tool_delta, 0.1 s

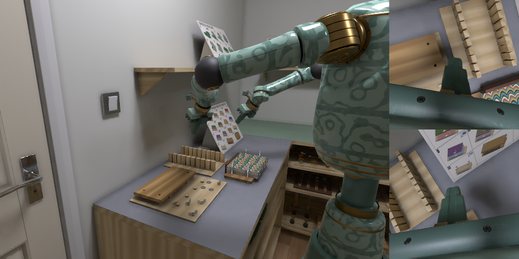R 241 284 1271, -43 77 48, 77 3 64, 0. L -4 279 1042, -27 88 40, 84 1 55, 0. Base. Camera 507, 0 25 97, 100 0 0

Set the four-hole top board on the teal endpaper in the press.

R500499500500500500500 L500499500 B509505551
